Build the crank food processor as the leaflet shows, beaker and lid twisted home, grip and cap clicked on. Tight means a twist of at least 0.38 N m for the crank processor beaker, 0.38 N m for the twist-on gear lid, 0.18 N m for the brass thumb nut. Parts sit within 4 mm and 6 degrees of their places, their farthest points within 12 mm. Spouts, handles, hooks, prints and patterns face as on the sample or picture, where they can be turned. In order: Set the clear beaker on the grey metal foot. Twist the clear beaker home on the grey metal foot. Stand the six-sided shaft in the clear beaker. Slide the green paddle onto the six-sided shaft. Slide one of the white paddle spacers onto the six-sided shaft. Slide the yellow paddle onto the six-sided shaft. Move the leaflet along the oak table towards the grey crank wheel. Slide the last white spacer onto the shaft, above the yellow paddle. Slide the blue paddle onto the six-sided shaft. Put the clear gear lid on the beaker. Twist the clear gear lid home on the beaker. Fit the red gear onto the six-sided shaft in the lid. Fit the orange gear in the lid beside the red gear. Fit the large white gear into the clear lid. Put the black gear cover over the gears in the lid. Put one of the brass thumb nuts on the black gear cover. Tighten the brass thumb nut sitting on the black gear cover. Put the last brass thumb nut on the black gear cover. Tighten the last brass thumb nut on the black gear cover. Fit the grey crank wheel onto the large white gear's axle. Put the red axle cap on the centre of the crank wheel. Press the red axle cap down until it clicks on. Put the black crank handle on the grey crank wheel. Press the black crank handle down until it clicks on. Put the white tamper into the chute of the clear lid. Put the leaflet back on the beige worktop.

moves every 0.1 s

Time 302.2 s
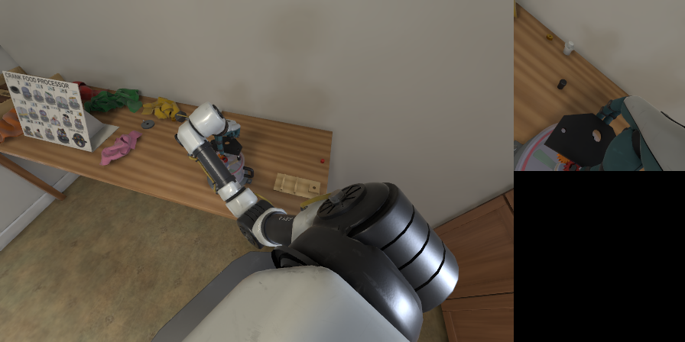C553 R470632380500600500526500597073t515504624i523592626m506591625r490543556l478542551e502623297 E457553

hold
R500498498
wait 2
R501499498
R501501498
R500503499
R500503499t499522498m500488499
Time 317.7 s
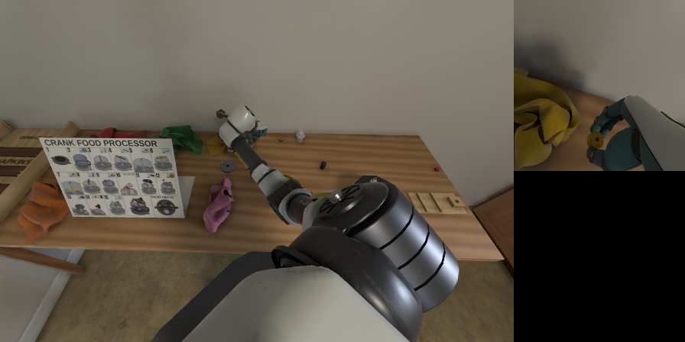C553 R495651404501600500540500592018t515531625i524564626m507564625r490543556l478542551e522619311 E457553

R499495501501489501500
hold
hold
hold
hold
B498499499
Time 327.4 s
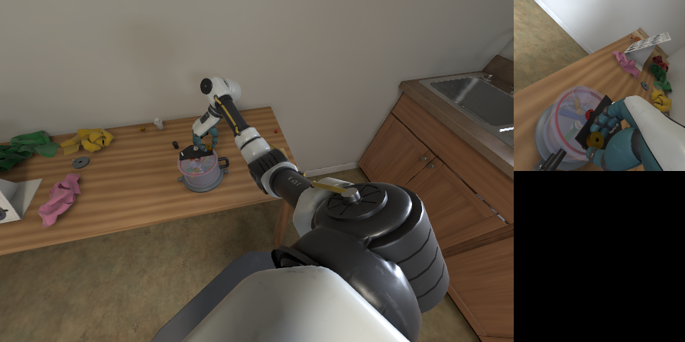C553 R452637381500600499408499460018t515530625i524563626m506563625r490543556l478542551e508603325 E457553

hold
hold
R500499498500522500500t502516495i498491497m500494498
R500499499500544499500t502517495i498490497
R501499498500555499500
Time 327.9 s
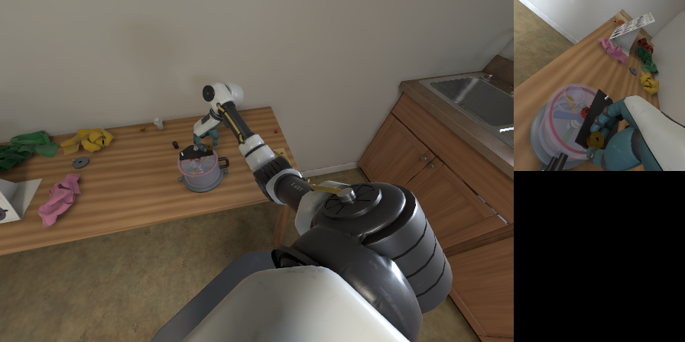C553 R453638381500600499402500478018t515530625i524563625m507563625r490543556l478542551e513610320 E457553

R500499498500556500500
R499499499500558500500
R499499499500558499500
R499499499500558499500
R499499499501558499500
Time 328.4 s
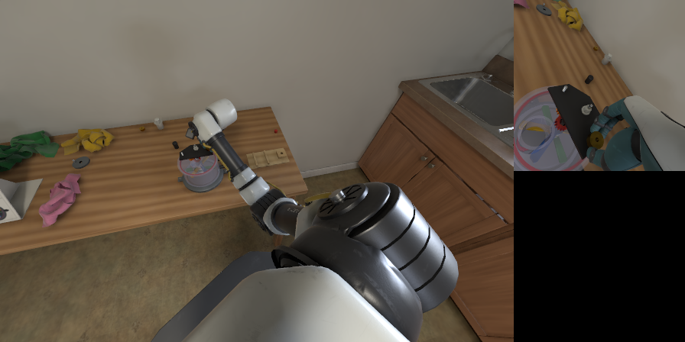C553 R452638381499600498437501578018t515530625i524563625m507563625r490543556l478542551e507622303 E457553

R500499500501558499500
R500499500500559498500
R500499500500558498500
R500498500500558498500
R500498500500558498500
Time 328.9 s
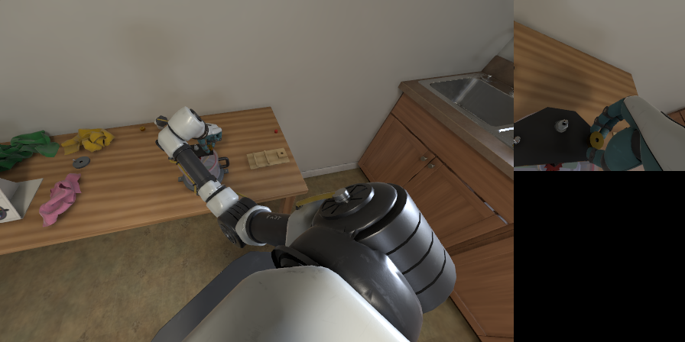C553 R453638381499600498533502594018t515530625i524563625m507563625r490543556l478542551e489616297 E457553

R500498500500558498500t504517495i498492498
R500498500500554498500
R501498500500550499500
R501498500500539499500
R501498499500522499500
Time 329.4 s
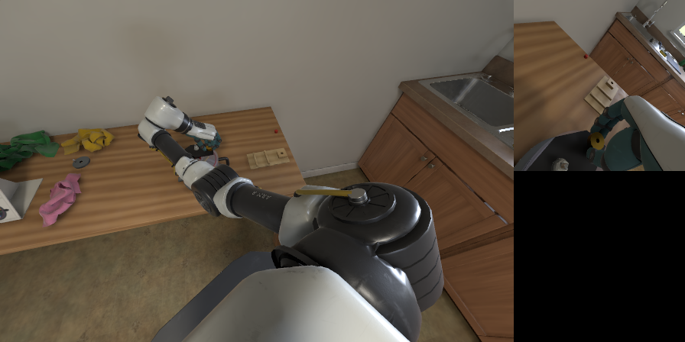C553 R453638381499600499594501534018t514530625i523562625m507563625r490543556l478542551e477597309 E457553

hold
hold
hold
R501498499500482500500t502510498i499496499m500497499
R501498499500463500500t500501500i500499500m500499500
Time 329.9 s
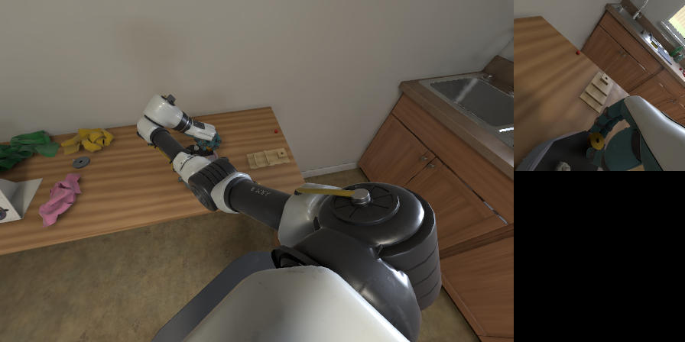C553 R453638381499600499594501535018t515529625i523562626m507563625r490543556l478542551e477597308 E457553

R501499499500451501500t500498500i500502500m500502500
R501499499500446501500t500497500i500504500m500505500
R501499499501443500500t500496500i500504500m500505500
R500498499501442500500i500503500m500503500
R500497498501442501500
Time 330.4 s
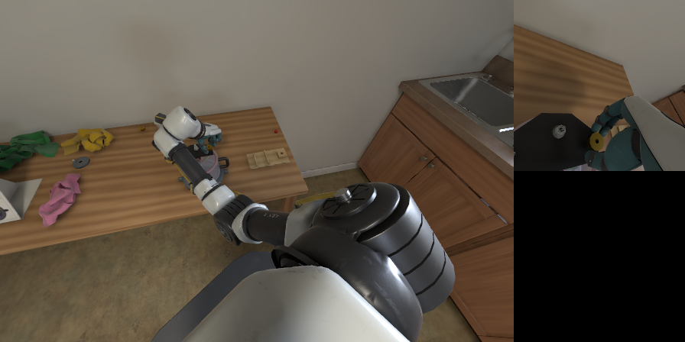C553 R453638381500600498526502597028t515524625i523567626m507568625r490543556l478542551e490617296 E457553

R500497498501442501500t500500499r500499502l500499501
R500498499501442501500t500501499r500500504l501498505
R500498499501442501500r500499504l500499504
R500498499500442501500t500501500r500498506l500499503
R500499498500442501500t500501500r500498505l500500502
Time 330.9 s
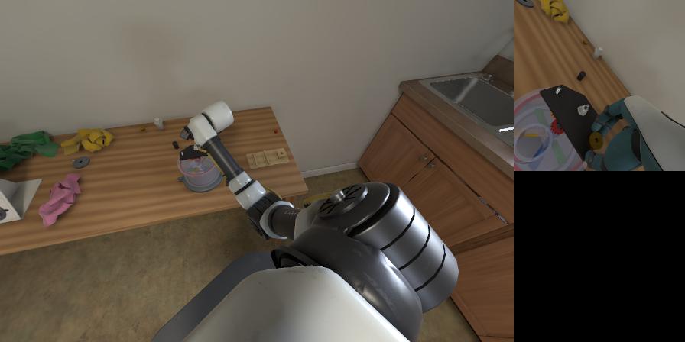C553 R452638381500600499431501572028t515525624i523568626m507568625r490542561l478540555e509621304 E457553

R500498499500442501500i501500500r500499504
R500498499499442501500l501500502
R500497499499442501500r500500502
R500497499499444501500l500500502
R501497498499449501500l500500502
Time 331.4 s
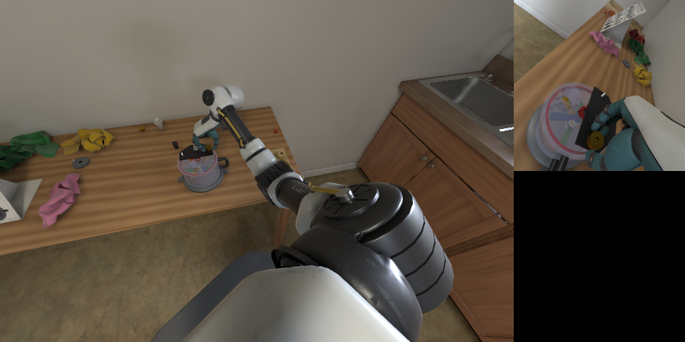C553 R452638381500600499402500479027t515526625i524568626m507568625r490540566l479540558e511608322 E457553

R500497498500456501500
R500498498500464501500
R500498498500468500500
R501497498500478500500
hold
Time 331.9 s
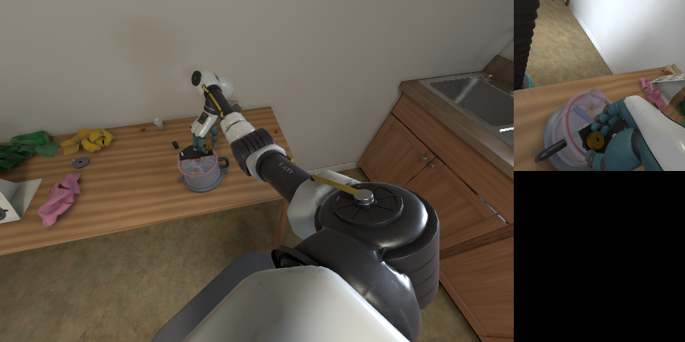C553 R452638381499600498433498426027t515526624i524568626m507568625r490540566l479540559e497589330 E457553

hold
hold
hold
R499498497501502500500t500504500i500495500m500496500
R498499496502503500500t500505500i500493500m500495500
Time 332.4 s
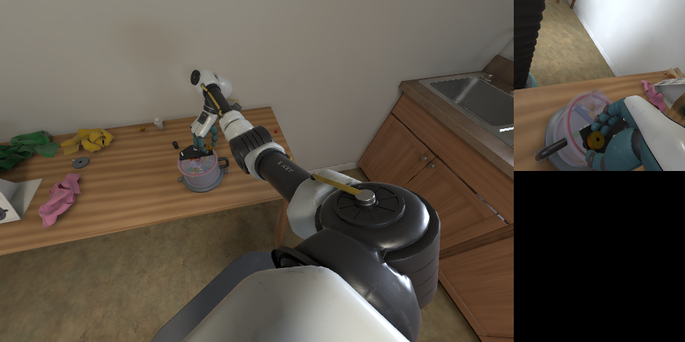C553 R452638381500600499433499425025t515526624i524567626m507567625r490540566l479540559e497589330 E457553

R499499496501505500500t500505500i500493500m500495500
R500498498500508500500t500500499i499498499m500495500
R500499499500519499500t500500499m500495500
R500499499501531499500t501506499i499495499m500499499
R501498498501539500500t501512497i499492498m499498498r500500497l500500498
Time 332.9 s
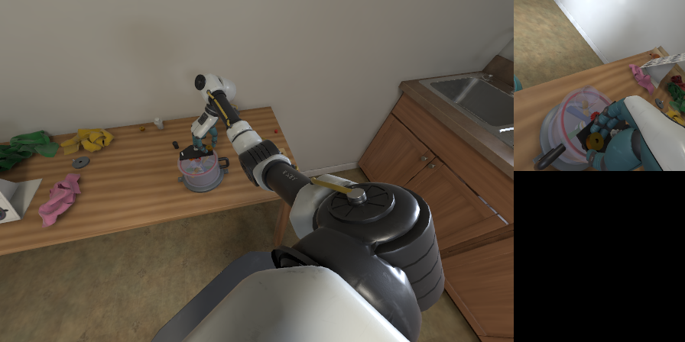C553 R452638381501600500416501446020t514527624i524562626m507561626r490540566l479540559e504599326 E457553

R502498498500547501500t502517496i499490498m499495497
R501498498500553501500t503516496r500500497l501500497
R500498498500557500500t505515496i498490497r500500497
R499498497500556500500m500493497r500500497l501501498
R499498498500557500500r500500497l500500498
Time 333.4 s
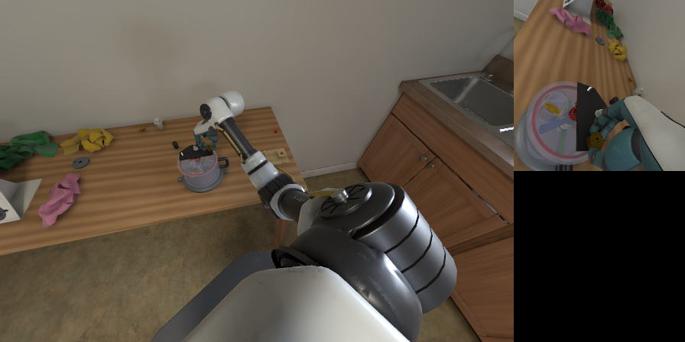C553 R452638381500600500403500525017t513530624i524562626m506562625r490540562l479540556e514617312 E457553

R499498498500557500500
R499498498501558499500r500500497l500500498
R499498498501558499500
R499498498500557499500
R499498498500557499500r499501498l500501498
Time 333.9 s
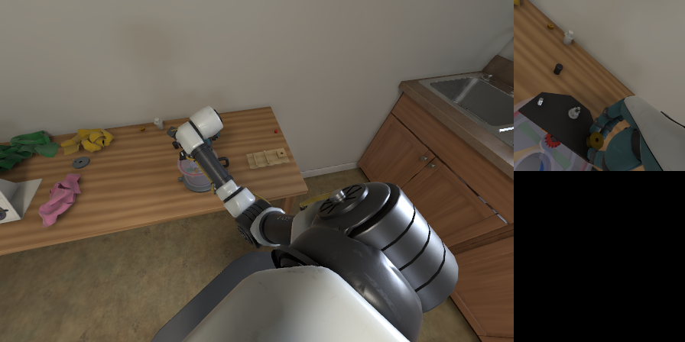C553 R453638381499600499479500598017t513530624i524562626m506562625r490540558l479540553e498622296 E457553

R499498498500558499500
R498498498500557498500
R498498498500557498500t505515496m500495498r500502499l500501499
R498498499500556499500
R499498499500552499500
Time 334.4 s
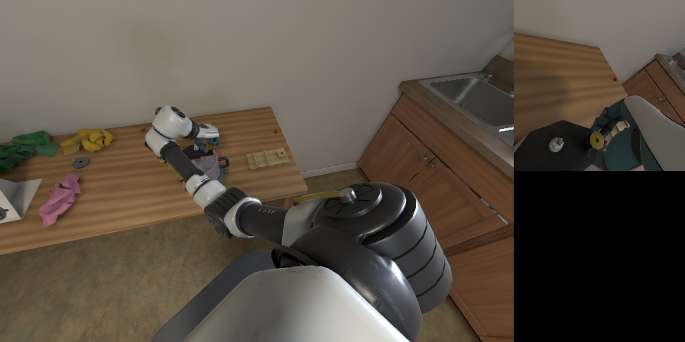C553 R452638381499600500571501570017t513530624i524562626m506562625r490542556l478542551e482609301 E457553

R499497499499548499500
R499497499499536499500
hold
R499497499500505500500
hold
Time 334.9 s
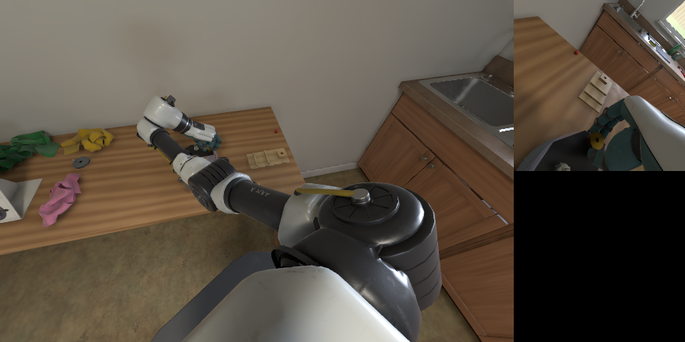C553 R453638381500600500596500527017t513530624i524562626m506562625r490543556l478542551e476596309 E457553

hold
R499498499499480500500t504511498i499492498m500496499
R499498499500461500500t501503499i500498499m500499499
R499498498500450499500t500499500i500501500m500501500
R499498499500444499500t499497500i500503500m500504500
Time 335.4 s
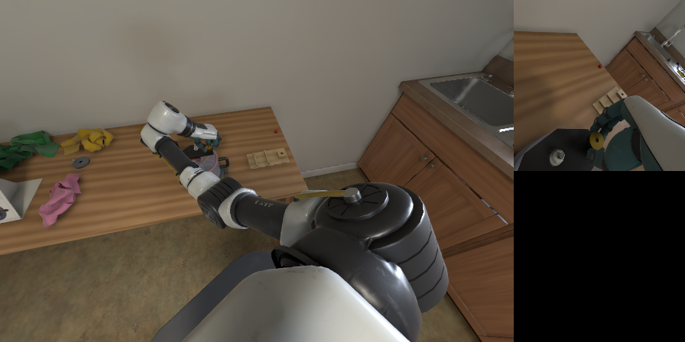C553 R452638381499600500576501565019t514529624i524563626m506562625r490543556l478542551e481607302 E457553

R499498499500442499500t500496500i499504500m500505500
R500498498501442500500
R500498498501442500500t500499500i500503500
R501498498500442500500t501500500r500498503l500499501
R501497499500442500500t501501500i500501499r500498506l501498505
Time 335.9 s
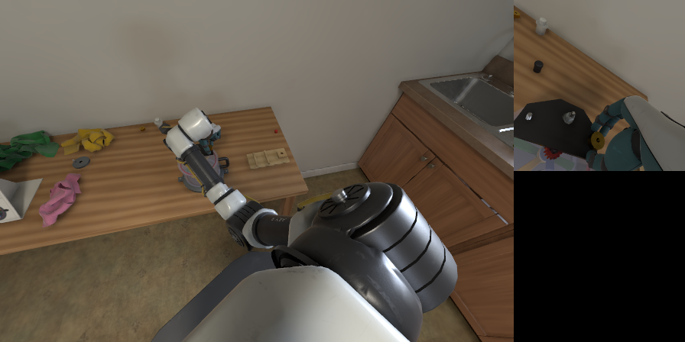C553 R452638381500600500484500599027t514525624i524568626m506567625r490542557l478542551e497621296 E457553

R500498499500441500500i500500499r500499504l500498504
R499498499500441500500r500500503l501499506
R500498498499441500500r500500502
R500497498499442501500l501499504
R500498498499442501500r500500502l500500502
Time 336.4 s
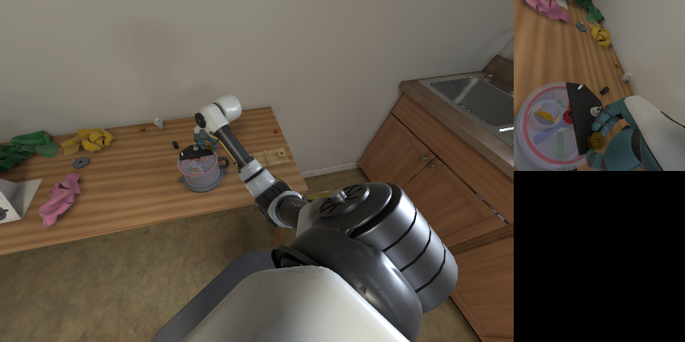C553 R452638381501600500407501536027t514526624i524568625m506567625r490541563l479539558e514618311 E457553

R500498499499443501500r500500502l500500501
R500498499499443500500r500500502
R500497499499448500500r500500502
R500497498500457500500
R501497498500463500500
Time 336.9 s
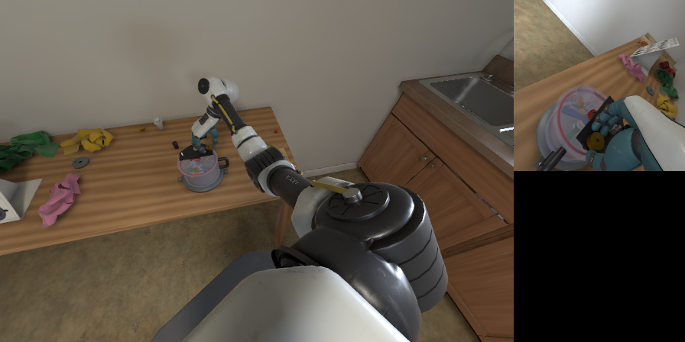C553 R452638381500600500415500447027t514526624i524568625m506567625r490541565l479539559e505600326 E457553

R501497498500468500500
R500497498500480500500
hold
R501498498r500499500
hold
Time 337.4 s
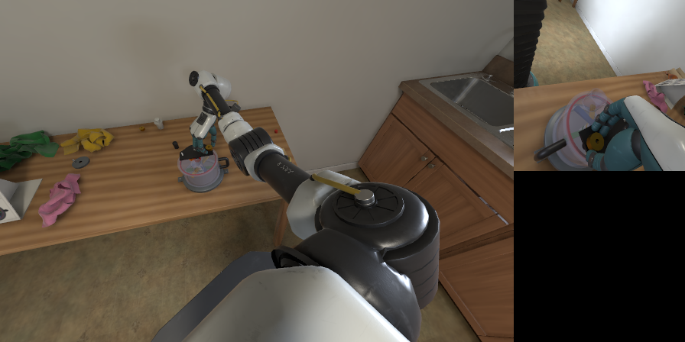C553 R452638381500600500435500424027t514526624i524568625m506567625r490541566l479539559e497589329 E457553

hold
hold
R500499498500502500500t501505500i500496500m500496500
R500499498500504500500
R500498498500505500500t500505500i500495500m500496500
